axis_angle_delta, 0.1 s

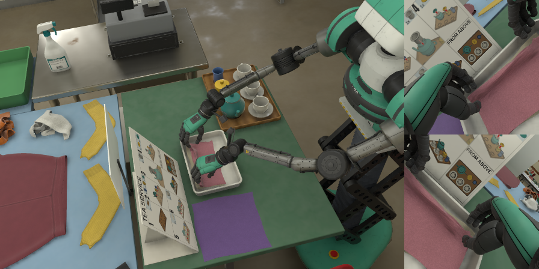R 643 -233 54, 13 6 -99, 96 24 14, 25, tips 15 27 124, 21 66 125, 4 67 125, -13 67 122, -28 69 109. L 635 -55 57, 14 -4 -99, -96 23 -15, 25, tips 15 -27 124, 21 -67 125, 4 -66 125, -13 -66 121, -27 -69 109. Base. Camera 759 861 1282, -10 -67 -73, -97 22 -7

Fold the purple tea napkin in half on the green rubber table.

right position: -0.3 0.3 0.7; gripper: 3.1; thumb: 0.0 -0.6 0.0; index: 0.0 0.7 0.0; middle: 0.0 0.6 0.0; ring: 0.0 0.7 0.0; little: 0.0 0.7 0.0
left position: -0.3 0.2 0.7; rotation: 0.11 -0.27 -0.96 0.1; gripper: 3.1; thumb: 0.0 0.6 0.0; index: 0.0 -0.6 0.0; middle: 0.0 -0.6 0.0; ring: 0.0 -0.7 0.0; little: 0.0 -0.6 0.0
base: 0.0 0.0 0.0
